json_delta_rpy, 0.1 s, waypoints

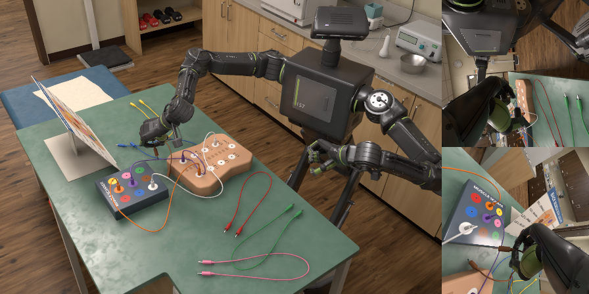R 585 -338 1054, -29 -29 -91, 72 -69 -1, 0, tips 18 38 106, 20 52 108, 6 45 63, -10 43 56, -22 42 51. L 365 147 1088, 44 -59 -68, 80 60 -1, 12, tips 18 -28 106, 18 -66 107, 7 -44 74, -10 -41 66, -21 -39 60. Base. Camera 1345 589 1989, -60 -50 -62, -64 77 1

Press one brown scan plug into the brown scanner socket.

{"right": {"position": {"x": 35.9, "y": -5.8, "z": 1.9}, "rotation": {"roll": -6.5, "pitch": 5.8, "yaw": 23.2}, "thumb": {"thumb_x": 2.0, "thumb_y": 13.7, "thumb_z": -7.7}, "index": {"index_x": 2.2, "index_y": -12.5, "index_z": -8.5}, "middle": {"middle_x": 0.0, "middle_y": -0.5, "middle_z": 0.4}, "ring": {"ring_x": -0.1, "ring_y": 0.2, "ring_z": -0.2}, "little": {"little_x": 0.6, "little_y": -0.8, "little_z": 0.7}}, "left": {"position": {"x": 0.3, "y": -0.4, "z": -0.1}, "rotation": {"roll": -0.2, "pitch": -0.4, "yaw": 0.1}, "grip": 0.13, "thumb": {"thumb_x": 0.1, "thumb_y": -0.2, "thumb_z": -0.1}, "index": {"index_x": 0.0, "index_y": -0.1, "index_z": -0.1}, "middle": {"middle_x": 0.0, "middle_y": 0.0, "middle_z": 0.1}, "ring": {"ring_x": 0.0, "ring_y": -0.1, "ring_z": -1.5}, "little": {"little_x": 0.2, "little_y": 0.1, "little_z": 0.0}}, "base": {"forward": -0.5, "left": 0.2, "turn_left": 0.0}}
